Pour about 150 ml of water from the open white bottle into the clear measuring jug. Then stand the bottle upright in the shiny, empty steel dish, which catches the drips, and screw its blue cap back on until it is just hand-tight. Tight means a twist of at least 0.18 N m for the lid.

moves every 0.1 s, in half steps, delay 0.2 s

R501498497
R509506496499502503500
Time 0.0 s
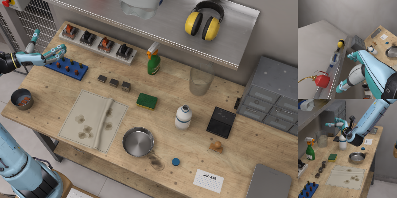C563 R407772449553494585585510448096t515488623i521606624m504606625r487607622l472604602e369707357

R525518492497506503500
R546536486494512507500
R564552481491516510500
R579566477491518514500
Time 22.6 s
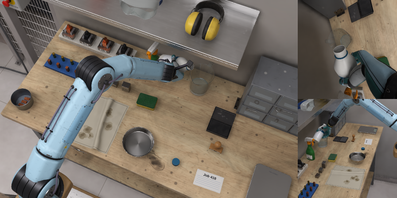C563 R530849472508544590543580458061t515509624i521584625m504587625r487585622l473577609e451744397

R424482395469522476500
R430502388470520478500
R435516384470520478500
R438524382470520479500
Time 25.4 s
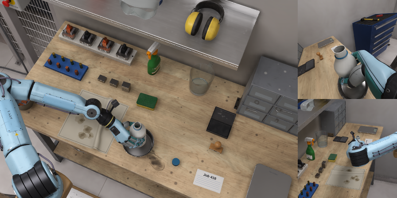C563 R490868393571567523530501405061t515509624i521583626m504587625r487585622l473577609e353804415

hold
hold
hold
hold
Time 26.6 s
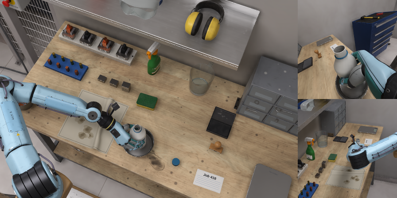C563 R489876393571566523530501405061t515509624i521583626m504587625r487585622l473577609e354810415

R499508498498502501500
hold
hold
R499500498500500500500
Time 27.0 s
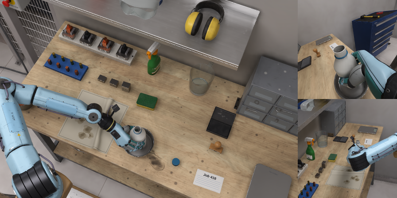C563 R489878393571567522530500405061t516509624i521583626m504587625r487584622l473577609e354813414

R499502498t502539491i499476496m500486498r501495499
R499500498t500514499i500492500m500495500r500498500
Rt500499500i500501500m500501500r500501500
R499498498l500501500
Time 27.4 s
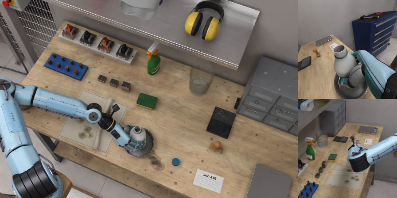C563 R489879393571566522530500405062t516508624i522584626m504587626r487584622l473577609e353814414

Ri500501500m500501500r500501500l500502500
R499496498t500501500i500501500m500501500r500502500
Rt500499500i500503500m500503500r500503500l500504500
Rt500495500i500507500m500507500r500507500l500509500
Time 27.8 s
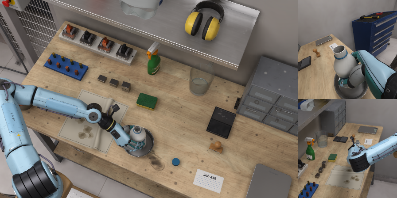C563 R489878393571567522530500405067t515505624i522586626m504589626r487586622l472578609e353814414

R499494498t500491500i499509500m500509500r500509500l500514499
R497480499t500491500i499510500m500510500r500511500l500515497
R495460498t500492500i500509500m500510500r500511500l500512496
R490430496500500504500t500493500i500510499m500508500r500509500l500509496
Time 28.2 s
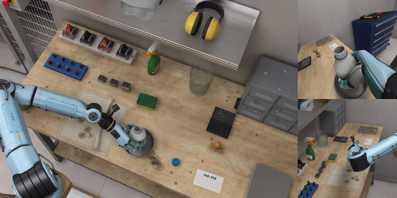C563 R489877393571567522530500405084t515497624i521595626m504598626r487596622l472593608e353813414

R489404494497500510500t500492499r500507500l500508496
R489382494495506519500i500504499
R496374491491514527500
R525380481492530535500t500499500
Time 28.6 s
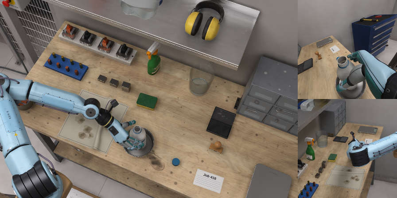C563 R487863393568571521529500404096t515489623i521604625m504606626r487606622l472603603e352798414

R557400469493544537500
R591442458497554540500
R610486452498558539500
R615534452504562542500
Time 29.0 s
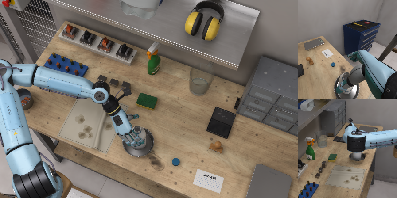C563 R494845388553585504507500400096t515487623i521606624m504606626r487606622l472604602e370783420

R605566456507562540500
R593588459512564541500
R584600462515562539500
R580606464518562536500e724544458
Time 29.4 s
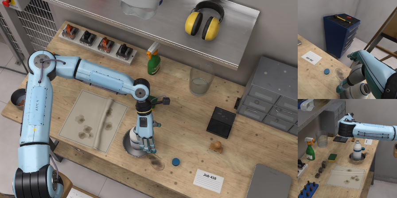C563 R512855380529595491469500405096t515488623i521606624m504606626r487606622l472604602e412784426

R576606463520560533500e709550441
R570600466521554526500
R562590467519546520500
R548574475513534512500
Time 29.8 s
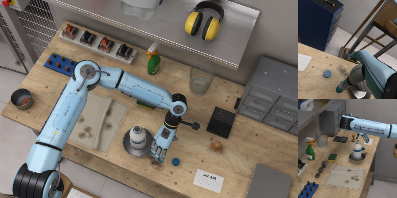C563 R525874374505600494436499423096t515488623i521606624m504606626r487606622l472604602e449792417

R536556482509524505500
R518532491504514500500
R507512495
hold
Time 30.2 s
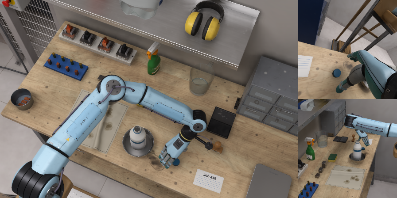C563 R532885371499600500424499436096t515488623i521606624m504606626r487606622l472604602e465798408

hold
R497498499
hold
hold
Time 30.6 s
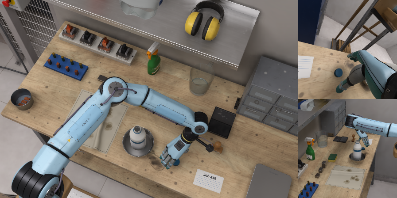C563 R533885371500600500423500436096t515488623i521606624m504606626r487606622l472604602e466799408

hold
R496496500
hold
hold
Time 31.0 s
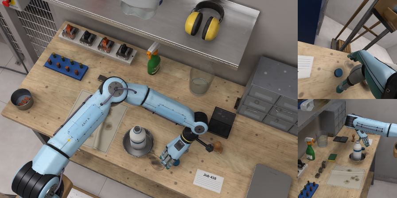C563 R533885371500600500423500436096t515488623i521606624m504606626r487606622l472604602e466799408

hold
R498498501
hold
hold
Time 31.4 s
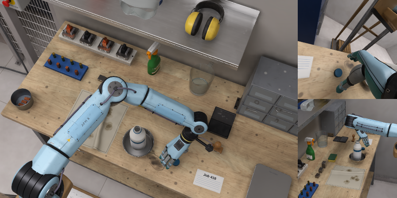C563 R532885371500600500423500436096t515488623i521606624m504606626r487606622l472604602e465798408

hold
hold
hold
hold
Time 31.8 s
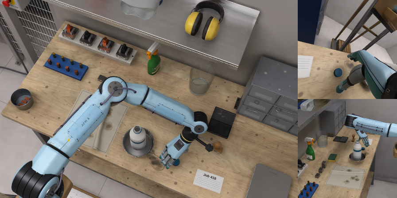C563 R532885371500600500423500436096t515488623i521606624m504606626r487606622l472604602e465798408

Ri501500500m501501499r500482501l500495503
Ri502500500r501448487l502469506
Ri502500500m502500500r502438462l507440489
Rr503456446l507442460
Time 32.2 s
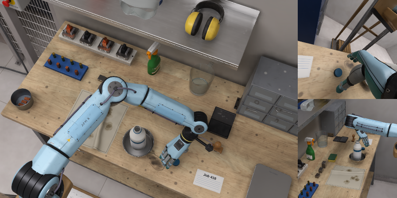C563 R532885371500600500423500436096t515488623i522606624m505606625r487583622l472595607e465798408

Ri501500500r502484458l502469455
Rr501498480l501494471
Rl500502490
R497500499t500501500i500495501m500499500r500501498l501500495
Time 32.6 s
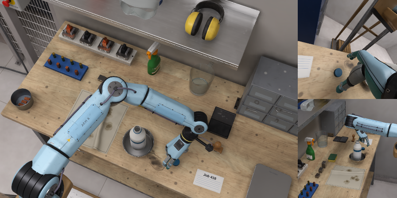C563 R532885371500600500423500436096t515488623i524606624m506606626r490540568l478539565e465798408

R497516499t500505501i500492501m500495500
R497536499t500508502i500490501m500492500
R499554498t500510501i500490500m500490500
R499560498t500510500i500490500m500490500
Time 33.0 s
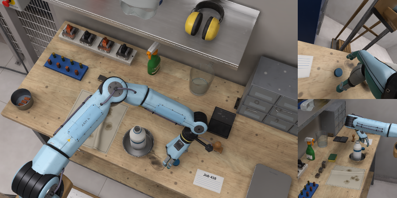C563 R532888371500600500423500436092t515492624i524597625m506601625r490540566l479539560e466800408

R497556499t500510500i500489500m500489500
R498546501t500510500i500489500m500489500
R497528499t500511500i500490500m500489500
Rt500511500i500495500m500489500
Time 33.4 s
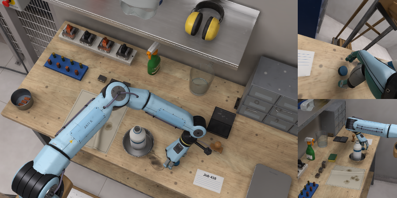C563 R532898371500600500423500436066t515505625i524584625m506588626r490540566l479539560e467806407

R497502499t500508500i500497500m500495500
Rt500503500m500496500
hold
Ri500499500
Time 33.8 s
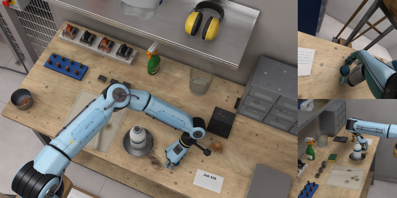C563 R532900371500600500423500436048t515515625i524578625m506579626r490540566l479539560e468808407

Rt500503500i500496500m501496500
Rt500504500i500495500m501495500
Rt500505500i500495500m500495500
Rt500505500i500495500m500494500
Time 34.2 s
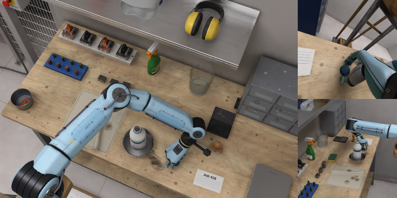C563 R532900371500600500423500436043t515517625i524575625m507575626r490540566l479539560e468808407

Rt500505500i500495500m500494500
Rt500505500i500495500m500494500
Rt499505500i500495500m500494500
Rt499500500i500494500m500499500
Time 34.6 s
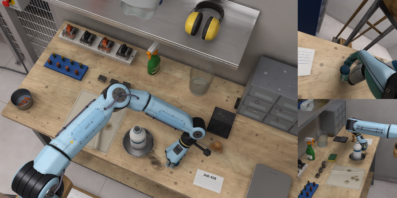C563 R532900371500600500423500436032t516522625i524569626m507568626r490540566l479539560e468808407

Rt501516496i499493498m500492497r500500499l500500499
Rt503534488i498486495m499485493r500500497l501500497
Rt506547478i497480491m499479489
Rt506544479i497479492r500500497
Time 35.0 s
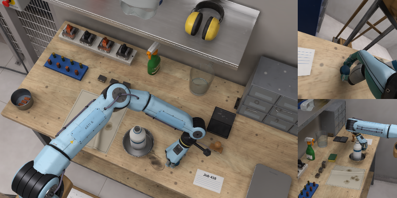C563 R532900371500600500423500436028t515524624i524566625m507566625r490540565l479539559e468808407

Rt505544479i497477491m499477489r500500497l501500497
hold
Rr500500497
Rt506544479i495478492r500500497l500500498
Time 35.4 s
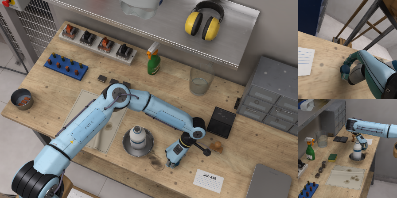C563 R532900371500600500423500436026t515525624i526566625m510567625r490540561l480539555e468808407

hold
hold
Rt509544479m495476488r499501498l500501499
R497496499
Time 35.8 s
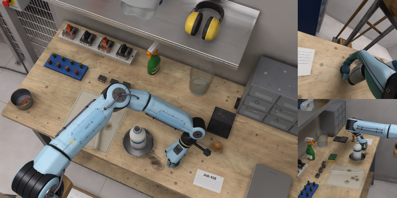C563 R532900371500600500423500436026t514525624i525566625m510567626r491540558l479539553e468808407

R497480499
R497458499r500501499l500501499
R496430501
R491408504e478446515
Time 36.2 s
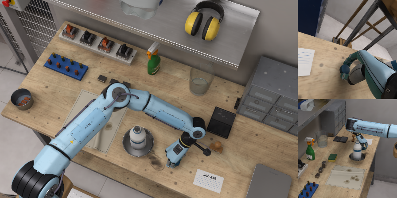C563 R532898371500600500423500436027t517525624i525566625m510566625r490541557l478540552e467806407

R481390507m495476488r500502499l500501499e468438521
R472380511
R465374516
R462374517
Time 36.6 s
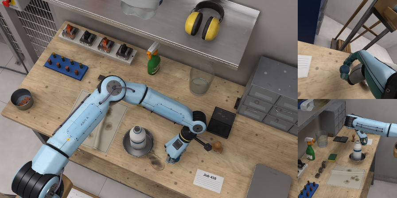C563 R530880372500600500423500436027t518524624i525566625m510566625r490543556l478542551e462795410

R460374518
R458376519
R451380524
R442388527e432432514
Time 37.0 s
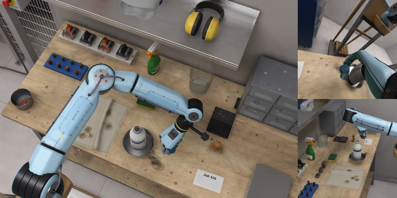C563 R523858375500600501423500436027t518524624i525566625m510566625r490543556l478542551e453780413

R427400533
R413416541
R401440548
R393464551e392466519
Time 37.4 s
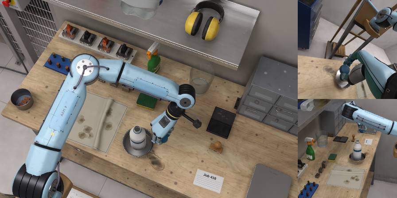C563 R511840381500600500423500436027t518524624i525566625m510566625r490543556l478542551e439768416

R397482549e400482518
R407492543
R433504531
R458518519
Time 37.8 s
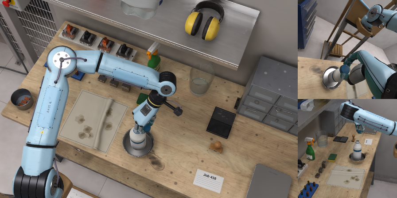C563 R494835390500600500423500436027t518524624i525566625m510566625r490543556l478542551e421763419

R480526508
R493526503
R497516499
hold
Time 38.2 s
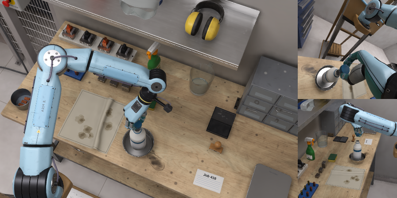C563 R488839393500600500423500436027t518524624i525566625m510566625r490543556l478542551e416764420

hold
hold
hold
Ri496478492m495475487
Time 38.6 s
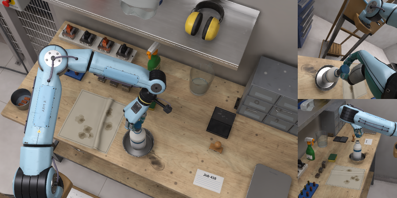C563 R488840393500600500423500436027t518524624i525566625m510566625r490543556l478542551e416764420

R501498497
Rm497476488
Rm503483492
Rt500544479i497475491m505488495
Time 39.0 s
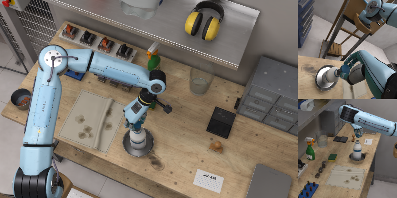C563 R488840393500600500423500436023t522526624i523567626m500560623r490543556l478542551e417764420

hold
Rt497542480i496473490m502484492
hold
Rt496536484i496475491m502485492
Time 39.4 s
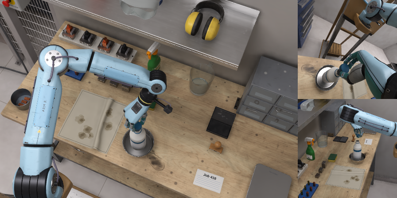C563 R488840393500600500423500436024t522527624i525569626m503563625r490543556l478542551e417764420

Rt495529489i496479493m503488494
Ri496480493m502486494
Rm501484493
R499500498
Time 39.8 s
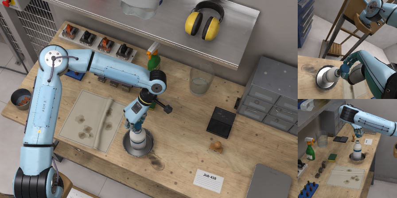C563 R488840393500600500423500436025t514527624i526568626m505566626r490543556l478542551e417764420

R499510503t504530489i496482494
R497526508
R497536508
R497538503
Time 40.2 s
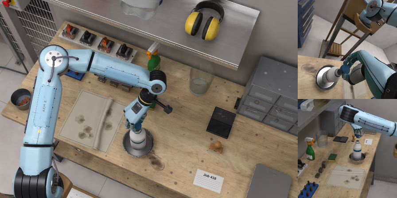C563 R488842393500600500423500436025t513526624i526567625m505566626r490543556l478542551e417765421

R498532501e499526509
R497526499t505530488
R497522499
R499520498
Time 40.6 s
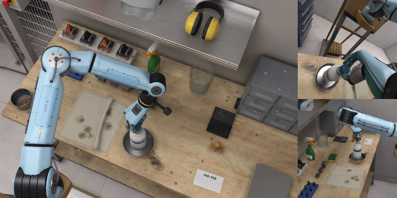C563 R488848394500600500423500436025t513526624i526567625m505566626r490543556l478542551e417770422

R499514498
Rt505533487i495481493m501483492
Rt506537485i495479493m500481492
Rt507541482i494477492m500480491
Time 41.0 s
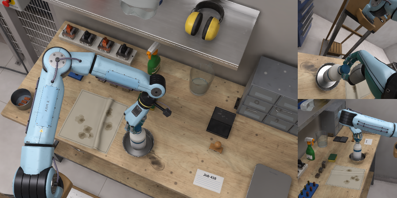C563 R488851394500600500423500436025t514525624i526566625m505565625r490543556l478542551e418771422

Rt507543479i494476491m500479490
hold
R499500498
R499484496t503543480i496474490
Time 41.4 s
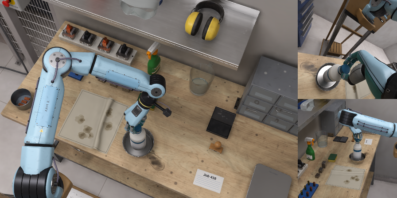C563 R488851394500600500423500436025t518526624i524568625m505565625r490543556l478542551e418771423

R499480496
R499484496
R499492498
Rt501542480m500480491
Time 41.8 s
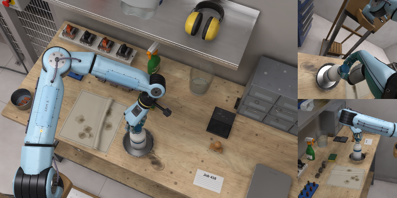C563 R488849394500600500423500436025t519526624i525568626m505565625r490543556l478542551e418770422

hold
hold
hold
hold
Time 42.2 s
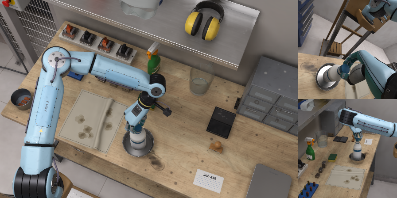C563 R488849394500600500423500436026t518526624i525568626m506565625r490543556l478542551e418770422

hold
Rt501542480
hold
hold
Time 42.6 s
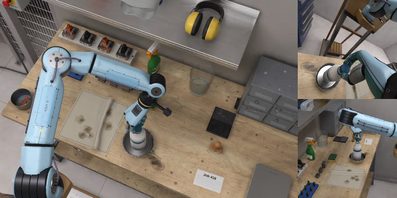C563 R488849394500600500423500436026t518526624i525568626m506565625r490543556l478542551e418770422

R497500499
R496500500
R496502500
R497504499
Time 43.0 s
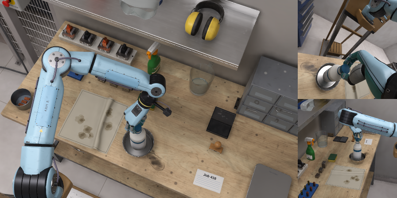C563 R488849394500600500423500436026t516526624i525567626m506566625r490543556l478542551e417770422

R499506498
R499508498
R499510498
R499510498
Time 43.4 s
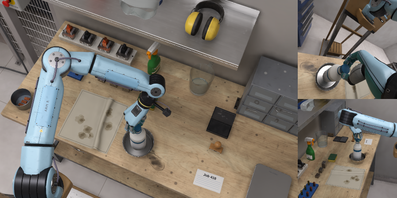C563 R488850394500600500423500436026t516526624i525567626m506566625r490543556l478542551e418770422

hold
hold
hold
R497504499500510500500
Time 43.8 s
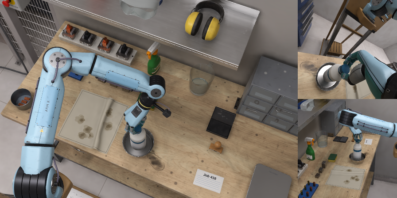C563 R488852394500600500423500436026t516526624i525567626m506566625r490543556l478542551e418771423

R499510498500524500500i495473489m499478490
R499510498500542500500
R502506499500558500500e547488488
R502506499502570499500e558472479
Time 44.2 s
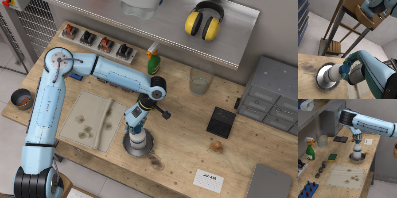C563 R488853394500600500416500446025t515525624i526566625m507565625r490543556l478542551e421772422

R502506499502578499500e567450467
R502506499502584499500e560448466
R502506499500586500500t507543480m499479490e555442461
R501506497499586498500
